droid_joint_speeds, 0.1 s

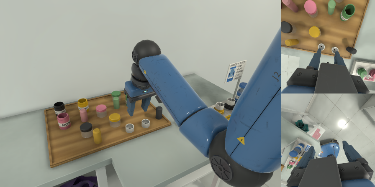R joints 0 38 77 0 -115 10, 637 -213 205, 0 0 -100, -17 -99 0, 94. L joints 34 2 111 1 -98 0, 424 445 100, 21 13 -97, 55 -83 1, 45. Torso joints 764. Base. Camera -103 397 475, 86 6 -51, 8 -100 1

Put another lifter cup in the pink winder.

[0.00, 0.00, 0.00, 0.00, 0.00, 0.00, 0.00, 0.16, 0.02, -0.15, -0.01, 0.10, -0.05, 0.52, 0.000, 0.000, 0.000, 0.00]
